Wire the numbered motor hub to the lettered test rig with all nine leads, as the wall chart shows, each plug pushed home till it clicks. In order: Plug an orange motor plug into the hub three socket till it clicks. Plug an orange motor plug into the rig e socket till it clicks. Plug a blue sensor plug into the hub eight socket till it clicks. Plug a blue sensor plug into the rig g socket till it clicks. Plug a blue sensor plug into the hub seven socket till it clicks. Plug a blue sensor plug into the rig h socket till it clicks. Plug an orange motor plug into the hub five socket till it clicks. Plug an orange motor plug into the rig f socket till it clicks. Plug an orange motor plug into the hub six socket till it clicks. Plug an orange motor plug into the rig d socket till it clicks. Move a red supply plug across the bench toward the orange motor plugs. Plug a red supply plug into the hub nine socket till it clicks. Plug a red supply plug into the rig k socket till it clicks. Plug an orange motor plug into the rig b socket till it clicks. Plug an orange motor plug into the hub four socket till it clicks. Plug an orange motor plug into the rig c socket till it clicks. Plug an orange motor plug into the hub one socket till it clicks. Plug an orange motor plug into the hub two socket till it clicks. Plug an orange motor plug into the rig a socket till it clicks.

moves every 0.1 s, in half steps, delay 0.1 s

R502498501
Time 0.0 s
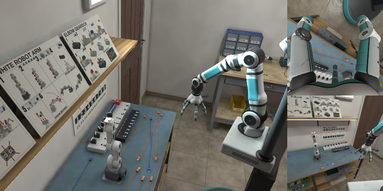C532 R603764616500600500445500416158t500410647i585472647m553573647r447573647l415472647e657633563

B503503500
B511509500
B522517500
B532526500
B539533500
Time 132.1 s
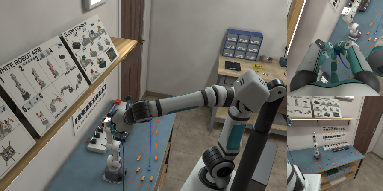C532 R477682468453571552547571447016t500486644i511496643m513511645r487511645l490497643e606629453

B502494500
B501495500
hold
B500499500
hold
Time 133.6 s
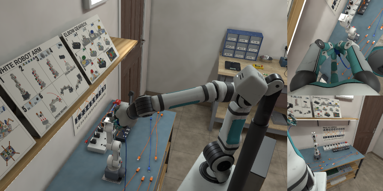C532 R479682477453571552547571447016t500486644i511496643m513511645r487511645l490497643e609629462

B503490500
B503491500
B503492500
B502493500
B502494500
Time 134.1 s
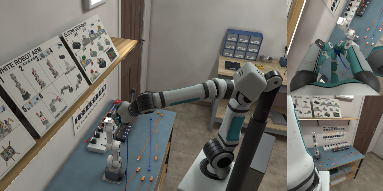C532 R481682482453571552547571447016t500486644i511496643m513511645r487511645l490497643e610629467

B502495500
B501496500
hold
B500498500
B502495500
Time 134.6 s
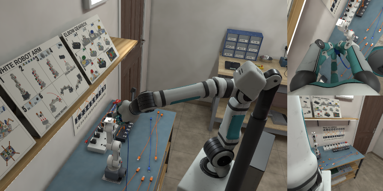C532 R481682483453571553547571447016t500486644i511496643m513511645r487511645l490497643e611629469

B504488500
B506479500
B509471500
B511465500
B513458501
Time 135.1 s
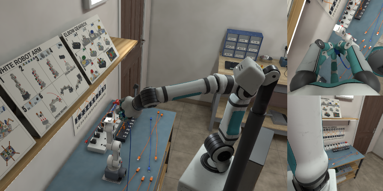C532 R485682496453571553547571447016t500486644i511496643m513511645r487511645l490497643e615629481

B515452501
B517447500
B518443500
B519439500
B520436500
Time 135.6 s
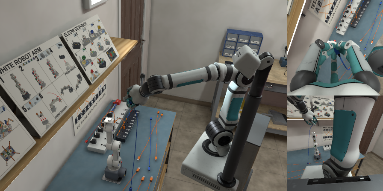C532 R495682529453571552547571447016t500486644i511496643m513511645r487511645l490497643e623629511

B520434500
B521432500
B521432500
B521434500
B520436500
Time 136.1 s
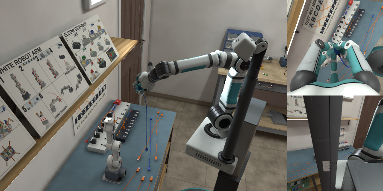C532 R505682566453571552547571447016t500486644i511496643m513511645r487511645l490497643e634629548

B519439500
B518442500
B517446501
B515452501
B513458500
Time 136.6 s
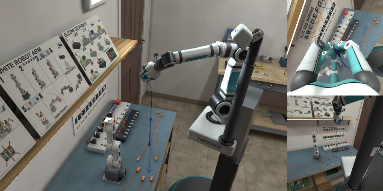C532 R513682594452571552547571447016t500486644i511496643m513511645r487511645l490497643e642629579

B511464500
B509471500
B506479500
B504487500
B502494500
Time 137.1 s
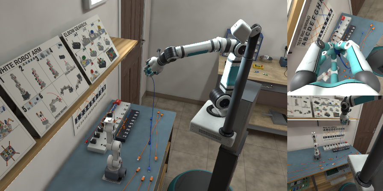C532 R517682608452571552547571447016t500486644i511496643m513511645r487511645l490497643e647629593

hold
hold
hold
hold
hold
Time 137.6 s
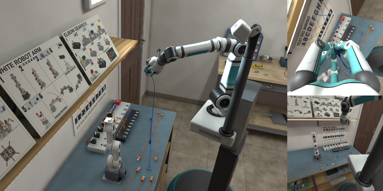C532 R517682608453571552547571447016t500486644i511496643m513511645r487511645l490497643e647629594

hold
hold
R487498499498506499500
R468498498496512499500
R449506498497518497500
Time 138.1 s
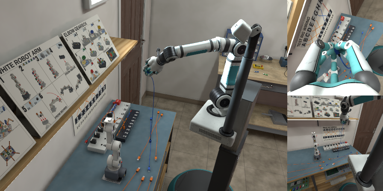C532 R512682608456572554544569443016t500486644i511496643m513511645r487511645l490497643e642629593

R438518500495522496500
R434542504493524497500
R440564517490526498500
R458580535486524499500
R475586548480520501500
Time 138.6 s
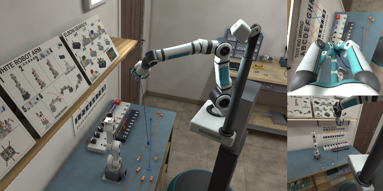C532 R497699612472579555532561428016t500486644i511496643m513511645r487511645l490497643e617632589

R486582557477520504500
R494576560474522505500
R495570558473522504500
R495564556473524504500
R497560552473524504500
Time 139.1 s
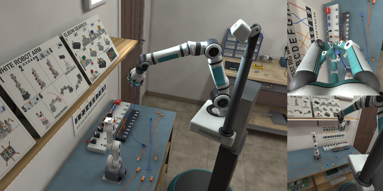C532 R495720627479590539512542410016t500486644i511496643m513511645r487511645l490497643e607635594

R500560549472524506500
R501560548472524506500
R500558545473524504500
R499558540474524505500
R500558539474524507500
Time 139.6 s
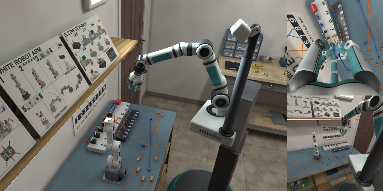C532 R494737639481596519488517402016t500486644i511496643m513511645r487511645l490497643e598639602

R501558537474524507500
R501556537474524507500
R500558534474524507500
R500558532474524507500
R501558530474526507500
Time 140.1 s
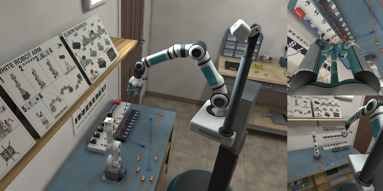C532 R493752647478598501468494406016t500486644i511496643m513511645r487511645l490497643e591645612

R501556530474526507500
R502556533475526510500
R502558533477528510500
R502558533477528508500
R502558533477528508500
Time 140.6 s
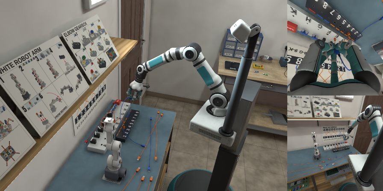C532 R492768655470594485446470421016t500486644i511496643m513511645r487511645l490497643e585653622

R503560536477528508500
R504560538479528509500
R506562539481530510500
R508566540482530508500
R512570541482530508500
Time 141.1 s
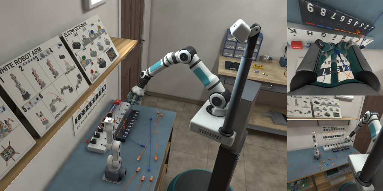C532 R492786665458588477431453446016t500486644i511496643m513511645r487511645l490497643e581664634

R513572539484530509500
R513568533487524506500
R512560524492518503500
R509546514497512503500
R506532507497506501500
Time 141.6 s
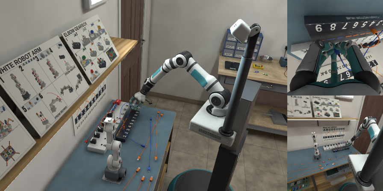C532 R495804673449583478424444467016t500486644i511496643m513511645r487511645l490497643e579675643

R504516501
hold
hold
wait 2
R501496498
R501496496
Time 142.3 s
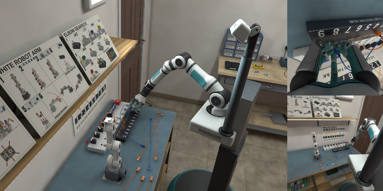C532 R495805673449583478424444467016t500486644i511496643m513511645r487511645l490497643e578677643

hold
hold
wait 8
R505504498
R508510495
R510512495501502503500
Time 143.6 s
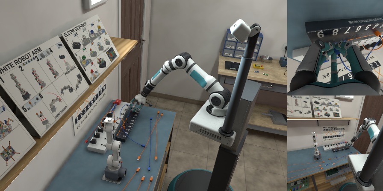C532 R495807672449583478424444467016t500486644i511496643m513511645r487511645l490497643e578677643

R508508497
R501506496500500500500
R494504498
R492504499
R494502500
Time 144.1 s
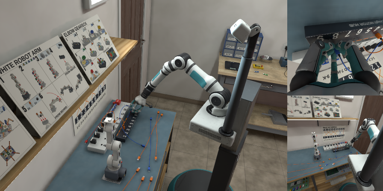C532 R495809672448583478424444467016t500486644i511496643m513511645r487511645l490497643e577678643

R496500500
R496500500
hold
R498500499
R500500500
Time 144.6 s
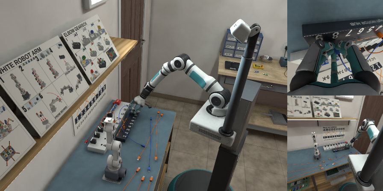C532 R493810672448583478424444467016t500486644i511496643m513511645r487511645l490497643e577680643

R503502499
hold
R504502500
hold
R504502500
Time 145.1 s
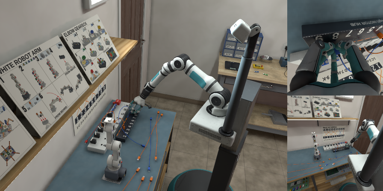C532 R493810672448583478424444467016t500486644i511496643m513511645r487511645l490497643e576680643

R504500500503500493500
R504498500507500483500
R503494499511500476500
R503494499513500473500
R503494499513500473500
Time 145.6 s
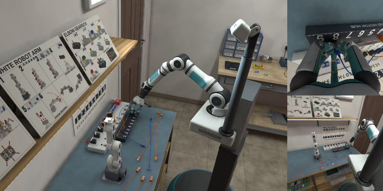C532 R494810672462591484416459464016t500486644i511497643m513511646r487511645l490497643e574678640

R503494499513500473500
R502496501512500470500
R502500501512500470500
R502502501511500476500
R504502500509500482500
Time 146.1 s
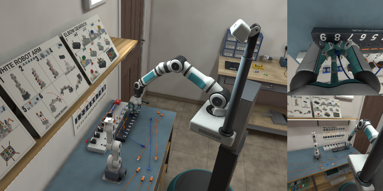C532 R495810672486599494409485461016t500486644i511497643m513511645r487511645l490497643e570681635

R504502500506500490500
R504504500
R506504500
hold
hold
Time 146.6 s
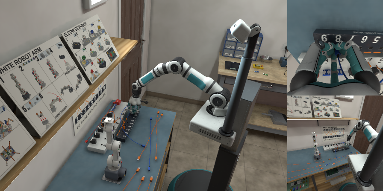C532 R495810672491600497409491460016t500486644i511497643m513511645r487511645l490497643e568682634

R503502499
hold
R502500501
hold
hold
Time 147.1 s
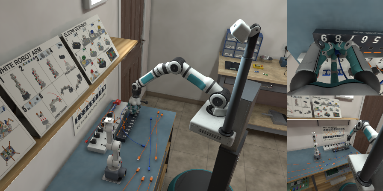C532 R495810672491600497409491460016t500486644i511497643m513511645r487511645l490497643e568682634

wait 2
Rm494497498r506497498
Rt500499500i501500500m495498498r505499498l499500500
Rt500497501i504499502m497501500r503501500l495498502
R504498500t500494502i508497503m499504501r501505501l491497503
Ri507498503m499504501
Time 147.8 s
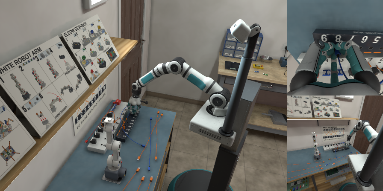C532 R495810672491600497409490460018t500484645i513496644m514511646r486511645l488496644e568682634

R506498502t500493501i508497502m500508501r500508501l492497502
R507500503t500498501i503499501m498506501r502506501l497499501
R507500503t500496500i505498500m500509500r500508500l496499500
R507498503t500499500i502499500m499506500r501505500l498500500
R506498502t500495500i505498500m501508499r499507500l495499500
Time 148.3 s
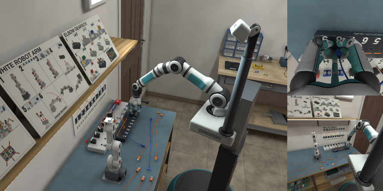C532 R497811672491600497409491460031t500478646i521493646m515519647r486519647l479493646e569682634

R504498501t500494500i506498500m502508499r498508500l494498500
Rm503507499r497507500
Rm502503500r498502500
Rm501498500r499497500
Rm500496501
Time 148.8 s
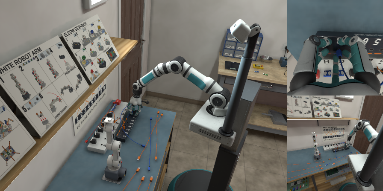C532 R497811673491600497409491460045t500471646i527491646m517527646r483526647l473491646e569681634

R493494495
R482490491
R476488489
R478488489m500499500
R488492493
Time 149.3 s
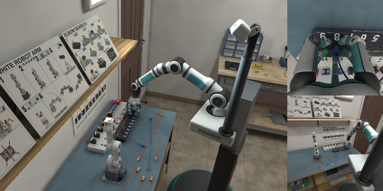C532 R493809671491600497409491460042t500471646i527491646m517524647r483524646l473491646e567683633

R497496497
hold
Rt500502500i498501500m498498500r501498500l502501500
Rt500504500i496501500m497496500r502496500l504501500
Rt500504500m497496500r503496500l504501500
Rt500504500i496501500m497496500r503496500l504501500
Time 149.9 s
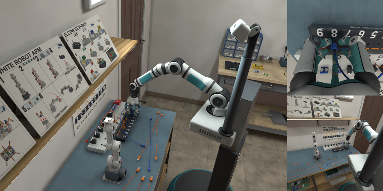C532 R491808670491600497409491460037t500474646i525491646m515521647r484522647l475492646e567683632

Rt500504500i496502500m497496500r503496500l504501500
Rt500504500i496502500m497496500r503496500l504501500
Rt500504500i496502500m497495500r503496500l505502500
Rt500504500i496501500m497495500r503496500l505502500
Rt500504500i496501500m497495500r503496500l505502500
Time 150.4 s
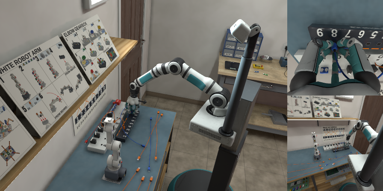C532 R491808670491600497409491460023t500480646i520494646m511515647r488516647l481494647e567683632

Rt500504500i496501500m496495499r503496500l505502500
Rt500504500i496501500m496495499r503496500l505502500
Rt500504500i496501500m496495500r503495500l505502500
Rt500501500i495502500m497496500r503495500l503501500
Rt500499500i495502500m500500499r504495499l500500499
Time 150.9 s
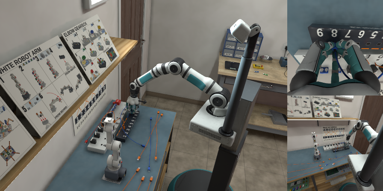C532 R491808670491600497409491460011t500484647i515495647m507510648r492511648l486496648e567683632

Rt500509495i489504493m492490492r507490492l513504492
Rt500519488i477508482m485479481r515480481l526508481
Rt500521487i474508479m483477479r516478479l529509479
R502496501500500500500i475507481m484478480
Rm485478481r515479481
